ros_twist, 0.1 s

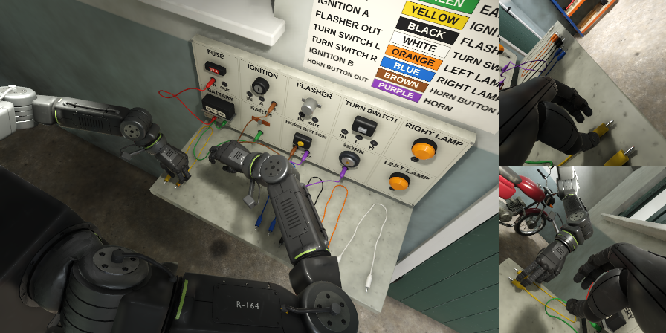R 444 -130 173, 15 48 -86, 4 87 49, 21, tips 13 22 104, 20 56 105, 5 56 105, -8 34 55, -18 33 50. L 410 12 40, 0 0 -100, 0 100 0, 21, tips 13 -22 105, 20 -56 105, 5 -56 105, -8 -34 55, -18 -33 50. Base. Camera 85 -420 868, 47 27 -84, 48 -88 -1

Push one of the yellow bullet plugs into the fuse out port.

right_twist: {linear: {x: 0.000, y: 0.000, z: 0.000}, angular: {x: 0.00, y: 0.00, z: 0.00}}
right_gripper: {position: 0.022}
right_thumb: {thumb_x: 0.000, thumb_y: 0.000, thumb_z: 0.000}
right_index: {index_x: 0.000, index_y: 0.000, index_z: 0.000}
right_middle: {middle_x: 0.000, middle_y: 0.000, middle_z: 0.000}
right_ring: {ring_x: 0.000, ring_y: 0.000, ring_z: 0.000}
right_little: {little_x: 0.000, little_y: 0.000, little_z: 0.000}
left_twist: {linear: {x: -0.001, y: 0.000, z: -0.060}, angular: {x: 0.00, y: 0.00, z: 0.00}}
left_gripper: {position: 0.021}
left_thumb: {thumb_x: 0.000, thumb_y: 0.000, thumb_z: 0.000}
left_index: {index_x: 0.000, index_y: 0.000, index_z: 0.000}
left_middle: {middle_x: 0.000, middle_y: 0.000, middle_z: 0.000}
left_ring: {ring_x: 0.000, ring_y: 0.000, ring_z: 0.000}
left_little: {little_x: 0.000, little_y: 0.000, little_z: 0.000}
cmd_vel: {linear: {x: 0.000, y: 0.000}, angular: {z: 0.00}}
